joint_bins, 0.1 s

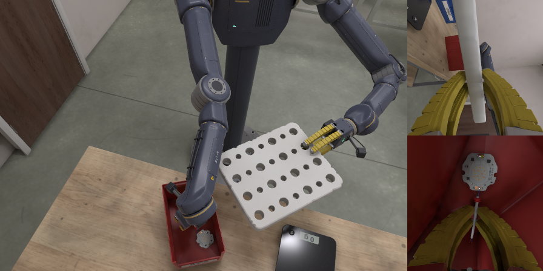R joints 77 -13 68 28 64 117 90, 769 -248 24, -17 -12 -98, 60 -80 -1, 3. L joints 37 47 -43 110 -75 23 -146, 624 122 191, 49 -87 0, 0 0 100, 24. Camera 1090 -209 992, -55 1 -83, 3 100 0

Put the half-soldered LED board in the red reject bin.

128 128 128 127 129 127 129 44 128 128 128 128 128 128 128 39
